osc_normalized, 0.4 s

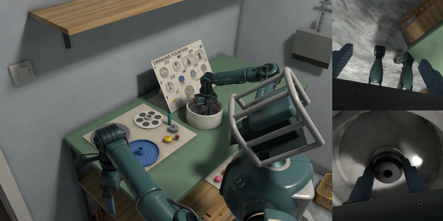R 240 -611 31, 1 1 -100, -90 -43 -1, 47. L 471 142 269, 0 0 -100, 0 -100 0, 110. Base. Camera 244 676 964, 12 -80 -58, -99 -15 0

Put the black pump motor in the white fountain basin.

[0.001, -0.001, -0.002, 0.000, -0.001, -0.014, -0.12, 0.000, 0.000, 0.000, 0.000, 0.000, 0.000, -1.00, 0.000, 0.000, 0.000]
